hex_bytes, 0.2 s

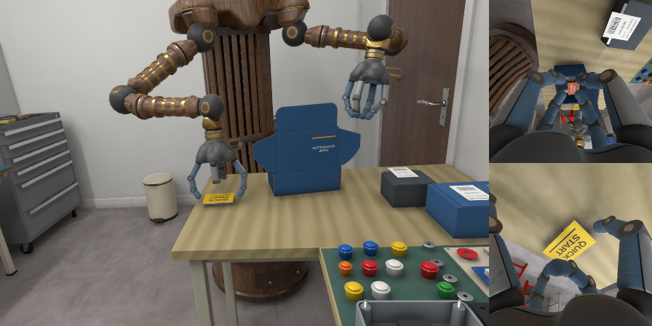R -117 405 961, -1 99 -13, -4 -13 -99, 104, tips 0 -150 153, 70 0 179, 0 -26 113, -70 0 179. L 389 200 1082, -23 97 -10, 74 11 -66, 34, tips 0 27 179, 27 0 179, 0 -26 178, -26 0 179. Base. Camera 440, -2 31 95, 100 8 0

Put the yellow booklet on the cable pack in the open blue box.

8007EB872800800800770800800800800800800800800800800800800800800800800800800D3A800800800800800800800800800800800800800800800
